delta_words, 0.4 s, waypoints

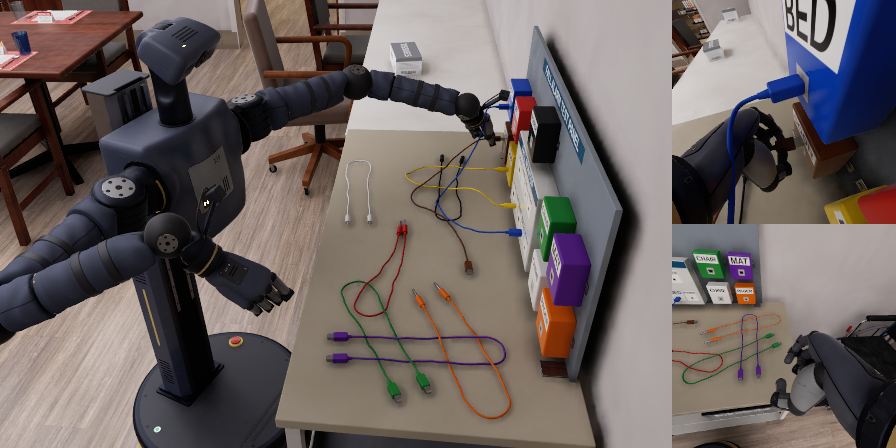R -141 717 822, 26 86 43, 85 0 -53, 14, tips 18 26 107, 18 67 108, 6 43 75, -10 40 67, -21 39 59. L 445 866 1650, 47 88 -4, -9 0 -100, 2, tips 15 -35 105, 18 -60 108, 7 -45 62, -10 -44 55, -22 -42 50. Base. Camera 941, -2 57 82, 100 4 0

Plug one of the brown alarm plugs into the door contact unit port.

R right 1 tipaway 0t500500500i499501500m500500501r500500500l501500500 L left 8 down 4 away 2 tipaway 0 close 2t507476485i506526481m500500499r500500500l500500501 B500500500
